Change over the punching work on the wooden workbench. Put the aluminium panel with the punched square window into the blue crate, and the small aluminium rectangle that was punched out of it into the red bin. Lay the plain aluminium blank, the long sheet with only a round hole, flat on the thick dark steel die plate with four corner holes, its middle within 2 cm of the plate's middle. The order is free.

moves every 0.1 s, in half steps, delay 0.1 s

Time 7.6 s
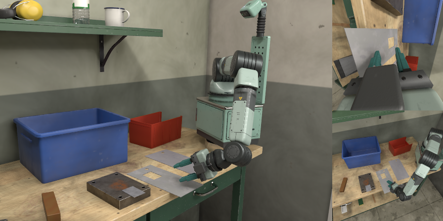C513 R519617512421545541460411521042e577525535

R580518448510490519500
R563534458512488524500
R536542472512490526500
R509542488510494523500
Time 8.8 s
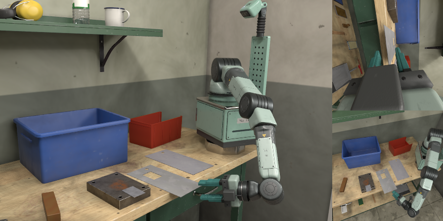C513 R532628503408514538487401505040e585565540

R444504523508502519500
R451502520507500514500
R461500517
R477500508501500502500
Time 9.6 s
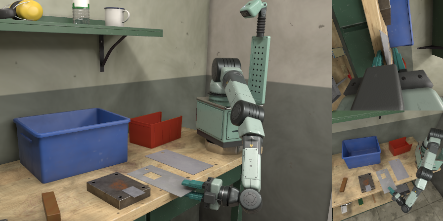C513 R519628508408500538500400500030e580569541

hold
hold
hold
hold
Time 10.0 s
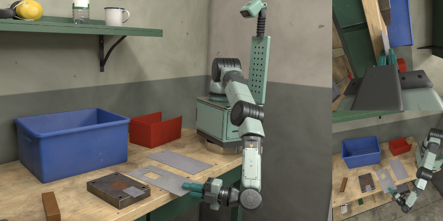C513 R519628508408500538500400500006e580570542

hold
R500496500
R498476499502500501500
R496448499504500501500
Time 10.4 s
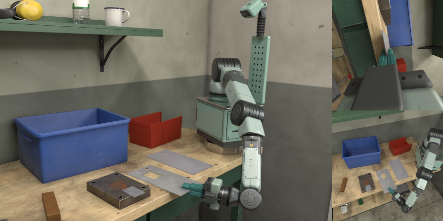C513 R519627508408500538500400500005e581567541

R488418497507498504500
R478400496513498507500
R464390497516498510500
R453392498519500513500
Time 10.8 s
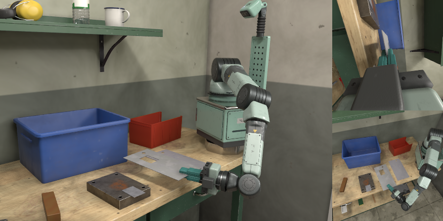C513 R515608507407494537504400493005e584549536

R440398499520500511500
R433406503516500510500e473440493
R425412511509502506500
R419420516504504501500
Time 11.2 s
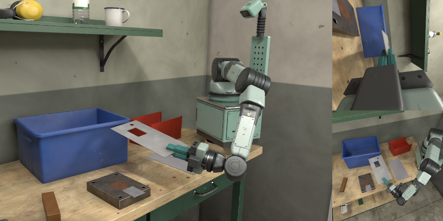C513 R501588508408484536510402482005e579535534

R413428523497506497500
R414436529489508493500
R413444533482508489500
R409450538477508486500
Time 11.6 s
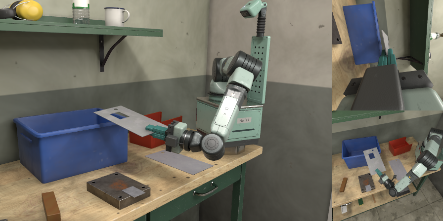C513 R482574513409491541504401489005e569521535

R406458544473508483500
R407466546474510481500
R402472549471510478500
R407482548471508478500
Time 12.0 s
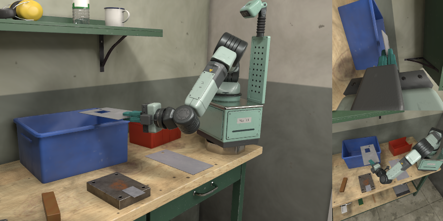C513 R462566523413514547490401509005e556505541

R406486550471508478500
R406492552471506478500
R405500554469506477500
R407508554471504478500
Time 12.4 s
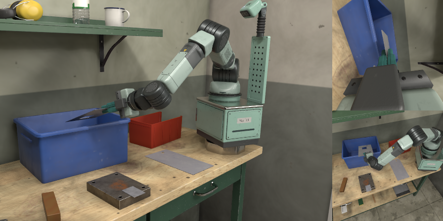C513 R442565533419538545474409531005e540495550

R407516556471504478500
R409526555473504478500
R415540550476504479500
R422552546478502482500
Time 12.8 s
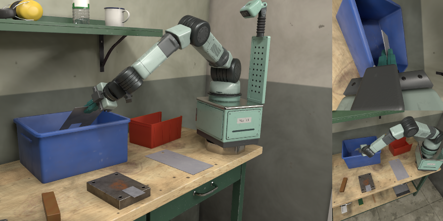C513 R423570544429559538462422550005e523493561

R441560534483500487500
R461560523489500493500
R476554514
R485542509
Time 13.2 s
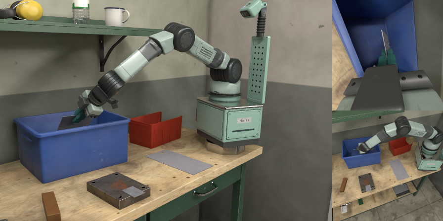C513 R413583550433567532457430557005e512500566

R493522502500500500500
hold
R500500500
hold
R500500500500500500535
hold
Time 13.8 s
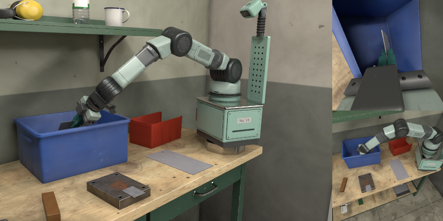C513 R413586551434567532457430557005e511503566

hold
hold
hold
hold
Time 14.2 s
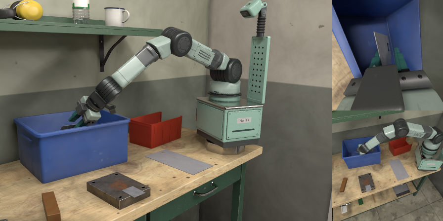C513 R412586551434567532457430557040e511503566

R500500500500500500516
R497504505498502493500
R494510509493506486519
R492514514489510479500
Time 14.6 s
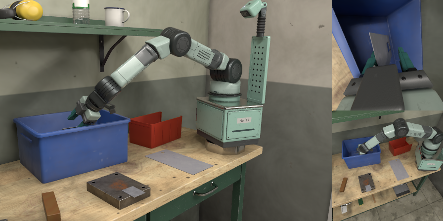C513 R412587552437571532455433559070e509503569

R495518513486510474520
R495518511487510472500
R501524504487510470507
R503524503487510470500
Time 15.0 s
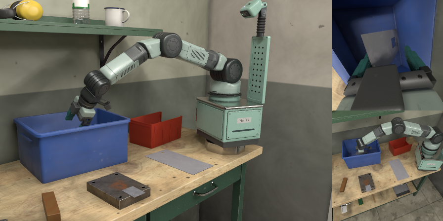C513 R411591553456585529447450568094e500508577

R506526502487508470500
R509524498487506472500
R509524496488506474500
R509522496492506477500
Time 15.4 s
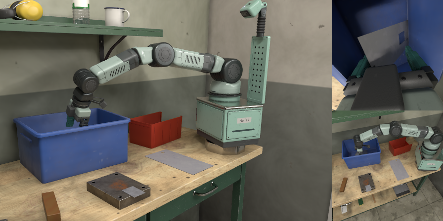C513 R413596553476595522442468575094e494520582

R507518496492504481500
R504510499497502489500
R502504501
hold
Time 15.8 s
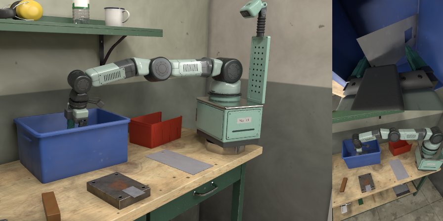C513 R414598553486597520441476577094e493533582

hold
R501470496
R504438493499502502500
R499410496500508506500
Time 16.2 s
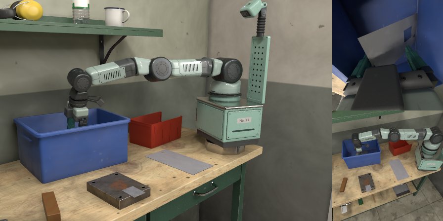C513 R415590552485597520442475578094e493528582

R491402504501514511500
R483420508500522516500
R483442510499528520500
R494470498498532516500
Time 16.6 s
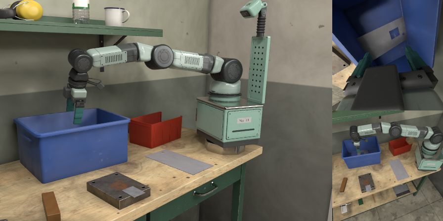C513 R412576553477595522456470585094e495516582

R506482483496536514473
R526494463492536506500
R543498447488536499500
R559504433484534492500
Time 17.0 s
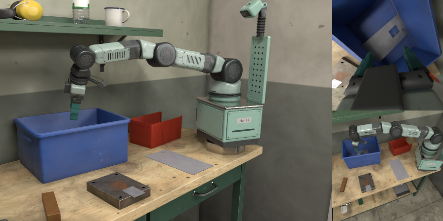C513 R416573546479595523482473594070e497518578

R569506425483532487500
R576506416481530485500
R578512415479528484500
R580512414478528482500
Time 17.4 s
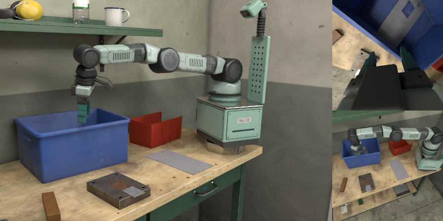C513 R432575530492599513501487599067e501520572

R583510412478528482500
R583514410480528482500
R581514412480528480500
R580518414480530480500
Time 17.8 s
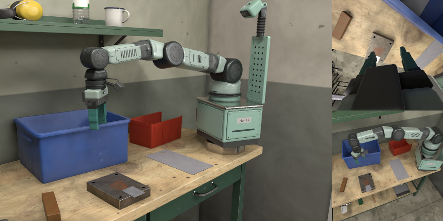C513 R449577511507600499521500598067e505517568

R577520419482530481500
R578522417484532481500
R571530426488532482500
R571536427490534483500
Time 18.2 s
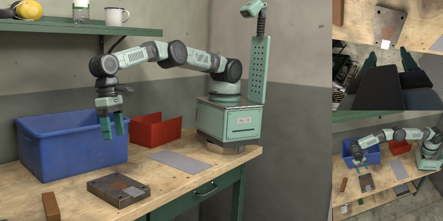C513 R465583494518597485543506590067e508516564

R567544435492534483500
R561558441496534484500
R555572448498532485500
R544586460499524489500
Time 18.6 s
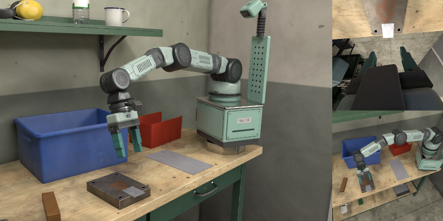C513 R479595482524594477565502576067e512521559

R530590473498516493500
R519588484499510496500
R509576490
R503560497500502500500
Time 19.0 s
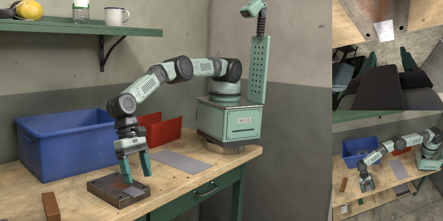C513 R483612478526593474571500571067e514533556

R501546498
R498522499
hold
hold
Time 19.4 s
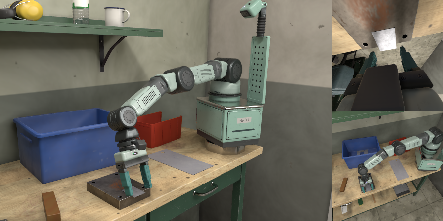C513 R483618478526593474571500570067e514539556

hold
hold
R504504501
R506508502
R503510503
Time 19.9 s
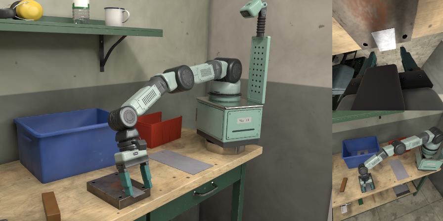C513 R484619478526593474571500570067e514538556

R501510502
R500512500
R501512498
R500510500
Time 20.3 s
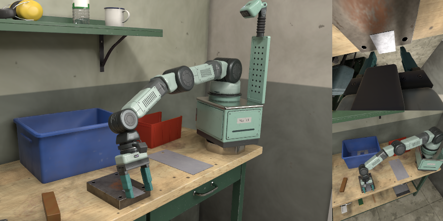C513 R484621478526593474571500570067e514540556

R500504500
R500502500
R500500500500500500460
R500500500500500500460
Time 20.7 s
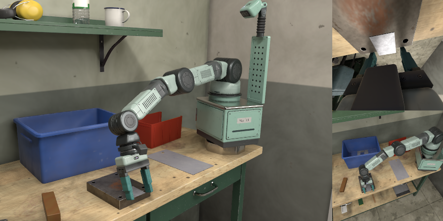C513 R484622478526593474571500570067e514541556

R500500500500500500460
hold
R500500500500500500460
R500500500500500500490
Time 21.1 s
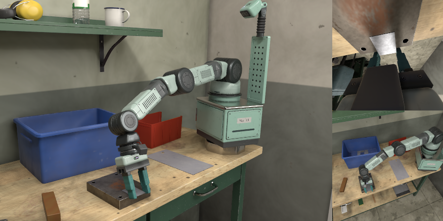C513 R484622478526593474571500570045e514541556

R500500500500500500490
R500500500500500500490
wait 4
R501474502
R504448507503500503500e487428509
R513438522510502509500
R527448540519504513500
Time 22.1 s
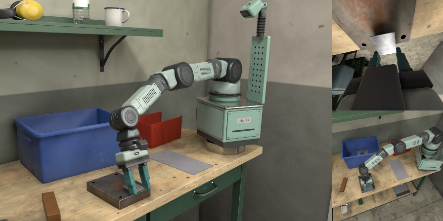C513 R485615479524594475571500570045e513528558

R535458555526504519500
R541470566529504522500
R543480573531504525500
R540484577533506525500
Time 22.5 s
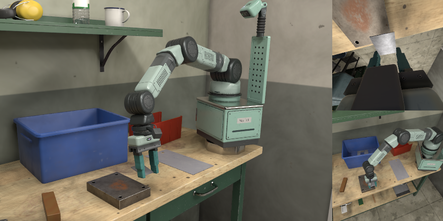C513 R492607491510599492574498568045e522504556

R539484579533504525500
R534484583533502525500
R530484591530500527500
R524484597530500528500
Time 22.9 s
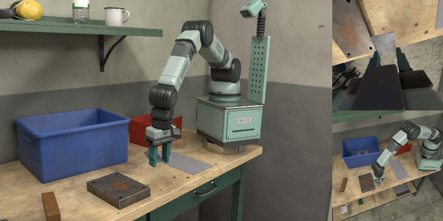C513 R499604508491599514576498565045e537491554

R514482605530496528500
R506482613528492528500
R491482613523488524500e552466505
R480480617519484522500e543468509
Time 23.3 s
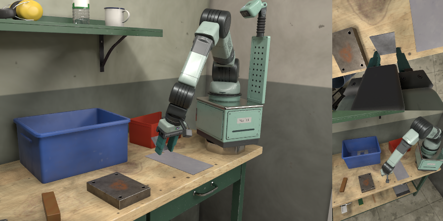C513 R502600530471591531573501568045e551482554

R467480611516482519500e535474509
R460482607512480518500e533480507
R454484604509478515500
R451484601505476512500
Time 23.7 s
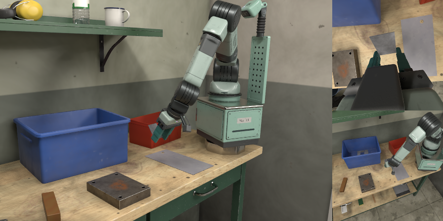C513 R494596554455582534563503578045e558478555

R447484602504476509500
R448486598502478507500
R448486598501478504500
R448486596499478504500
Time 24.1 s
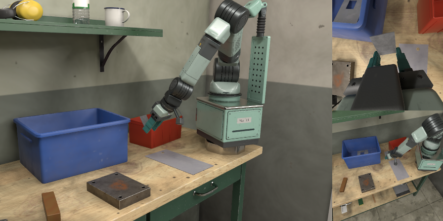C513 R483593575445579527549504587045e564483550

R451486595498480501500e502596445
R454486598496480499500e461588459
R462488600493482496500e421558488
R471490604492486492500e392530511
